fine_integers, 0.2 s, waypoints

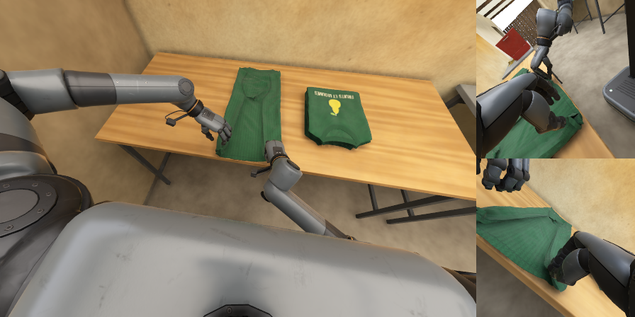R 456 -62 58, 25 4 -97, 96 11 26, 0, tips 13 37 123, 23 42 122, 6 48 125, -13 47 121. L 465 149 112, -1 -8 -100, 14 99 -9, 35, tips 16 -21 123, 26 -73 125, 6 -73 124, -15 -73 121. Base. Head 9 62. Camera 114 10 642, 46 7 -88, 16 -99 0
45560,-6170,5750,19714,22132,3026,0,1337,3679,12275,2306,4207,12179,560,4796,12533,-1258,4723,12095,46463,14900,11199,-2247,-31235,1340,3540,1644,-2088,12324,2589,-7288,12467,560,-7269,12422,-1487,-7251,12071,0,0,0,1561,10826

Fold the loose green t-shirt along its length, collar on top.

45480,-5456,5722,19692,21917,3258,0,1874,5344,11701,2303,3668,11965,560,4188,12194,-1300,4785,12096,46436,14889,11228,-2248,-31235,1341,3532,1660,-2058,12330,2561,-7363,12427,560,-7320,12413,-1459,-7259,12067,-1,0,0,1561,10823
